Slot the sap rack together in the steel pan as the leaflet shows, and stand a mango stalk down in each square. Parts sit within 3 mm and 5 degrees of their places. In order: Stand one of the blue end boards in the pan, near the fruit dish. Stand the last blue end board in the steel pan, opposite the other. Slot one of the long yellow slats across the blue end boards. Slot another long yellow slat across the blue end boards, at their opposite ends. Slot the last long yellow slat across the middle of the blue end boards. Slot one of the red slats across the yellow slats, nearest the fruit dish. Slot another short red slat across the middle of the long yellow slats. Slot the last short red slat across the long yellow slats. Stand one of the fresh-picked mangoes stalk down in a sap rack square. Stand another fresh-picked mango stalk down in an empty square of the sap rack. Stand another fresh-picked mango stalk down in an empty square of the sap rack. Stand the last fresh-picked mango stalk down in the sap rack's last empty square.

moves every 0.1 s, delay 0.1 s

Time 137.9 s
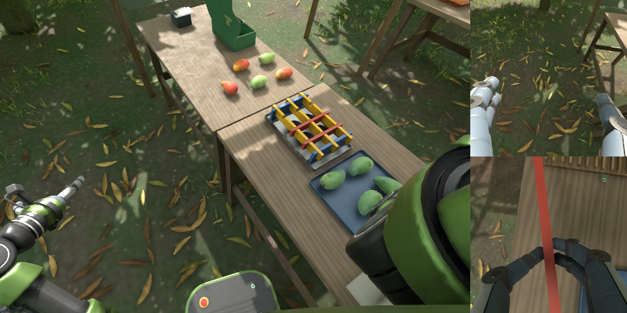C557 R694671338523591465428492431006t500488644i512511646m488511646e599635294 L379641314453557567582500558126t500575645i512426647m488426647e450656226 E484557

R447491544499488501500
R447491543500487500500
R446492542500486500500
R445492542500486500500
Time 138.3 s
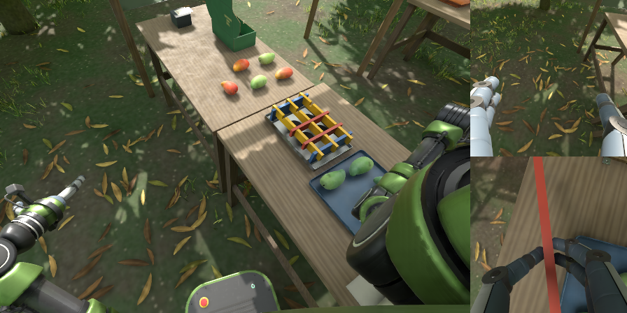C557 R677669353527591468438491422006t500488644i512511646m488511646e591638298 L379641313453557567582500558126t500575645i512426647m488426647e450656226 E484557

R444493541499486500500
R444493541500486500500
R443494540500485500500i500480490
R443494539500484500500
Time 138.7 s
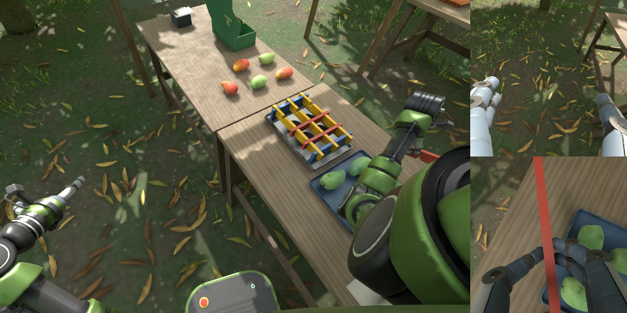C557 R659667368533590472452491413006t500488644i512511646m488511646e583640301 L379641313453557567582500558126t500575645i512426647m488426647e451656226 E484557

R442495538500484500500
R442494537500484500500
R441495536500484500500
R441495536500483500500
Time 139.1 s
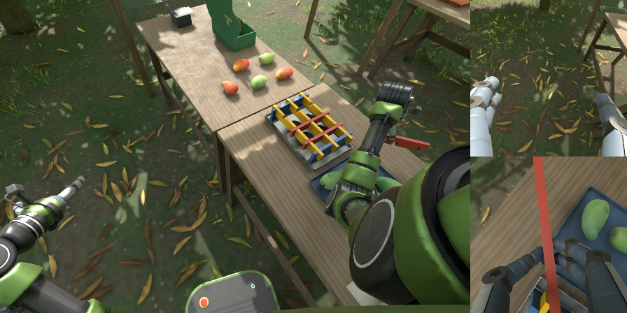C557 R640665381537590479468491406006t500488644i512511646m488511646e575641304 L379641313453557567582500558126t500575645i512426647m488426647e451656225 E484557

R441496536501483500500
R440496535501482500500
R440496534501482499500
R440497533501482499500
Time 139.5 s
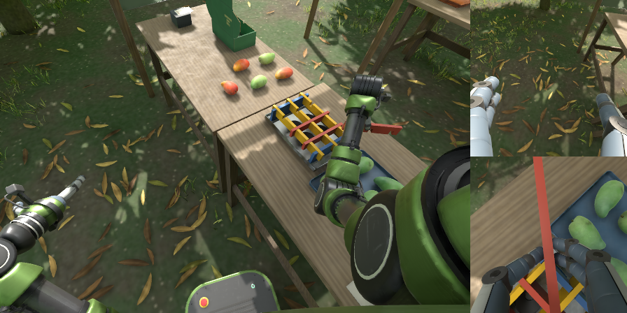C557 R621664394541590486487491401006t500488644i512511646m488511646e568641307 L379641313453557567582500558126t500575645i512426647m488426647e451656225 E484557

R440498533501481500500
R439498533501481500500
R439499532501481500500
R438500531502481500500
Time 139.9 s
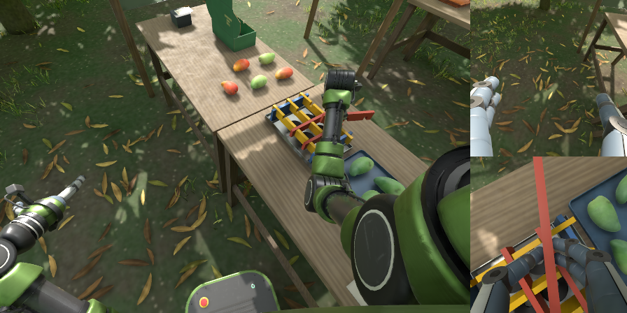C557 R601664406544590496509492401006t500488644i512511646m488511646e562640310 L379641313453557567582500558126t500575645i512426647m488426647e451656225 E484557

R438501530502480500500
R439502529502479500500
R442503527502480501500
R447505523501482501500
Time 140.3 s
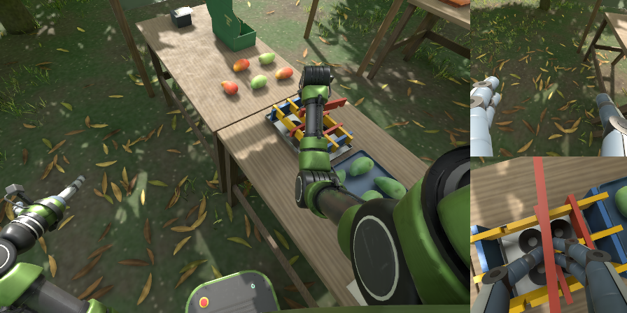C557 R583664415544590506528493404006t500488644i512511646m488511646e555639314 L379641313453557567582500558126t500575645i512426647m488426647e451656225 E484557

R460507517501486501500
R474508510501491500500
R487505505
R495502501
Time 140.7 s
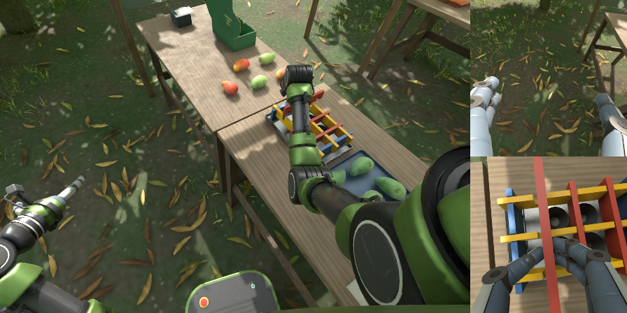C557 R566667424541590516547494412006t500488644i512511646m488511646e551637316 L380641313453557567582500558126t500575645i512426647m488426647e451656225 E484557

hold
Rt500520490i500479489
hold
hold
R500504499
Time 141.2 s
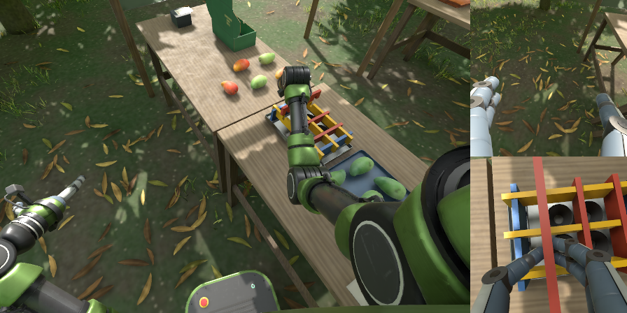C557 R565667425541590517548494413006t500488644i512511646m488511646e551637316 L379641313453557567582500558126t500575645i512426647m488426647e451656225 E484557

R501509499
R501515499
R501518499
R500519499
